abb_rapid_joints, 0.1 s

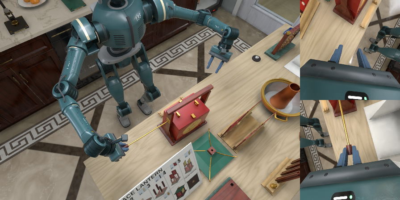R joints 81 41 -71 49 -76 92 -82, 592 -314 195, 0 46 -89, 100 -1 -1, 15. L joints 39 61 -23 98 -90 93 -47, 467 335 199, 16 -43 -89, -94 -34 0, 45. Torso joints 394. Base. Camera 887 -358 1064, -44 27 -86, 54 84 -1
T_ROB_R: MoveAbsJ [81.1,41.4,-71.2,48.6,-75.9,92.1,-82.3], vmax, fine, tool0;
T_ROB_R: g_MoveTo 14.5;
T_ROB_L: MoveAbsJ [39.1,61.5,-22.7,97.8,-89.6,93.5,-46.6], vmax, fine, tool0;
T_ROB_L: g_MoveTo 44.7;
Set_torso [393.9];
Set_base [0.0,0.0,0.0];

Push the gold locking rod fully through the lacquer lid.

T_ROB_R: MoveAbsJ [80.6,41.2,-71.1,52.2,-75.9,90.8,-78.8], vmax, fine, tool0;
T_ROB_R: g_MoveTo 0.0;
Set_base [-0.1,-0.1,0.0];
